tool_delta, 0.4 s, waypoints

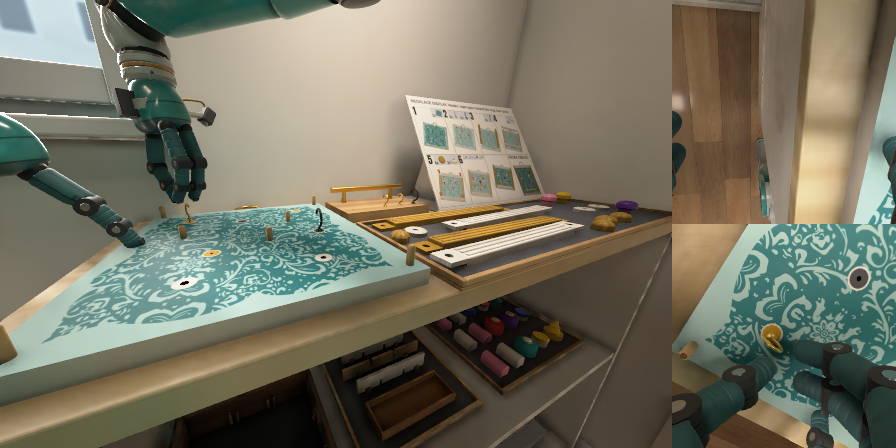R -241 54 345, 8 100 -5, 89 -10 -44, 11, tips 0 -14 146, 12 14 147, -12 13 146. L -315 106 223, 14 99 8, 90 -17 39, 126, tips 0 75 146, 12 -74 147, -12 -74 147. Base. Head -23 17. Camera 924, 0 29 96, 100 0 0

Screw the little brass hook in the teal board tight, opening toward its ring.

R496514496496499516579t500457499i500544499m500545500 L499496514508498499491t500486504 B500500500 E501500
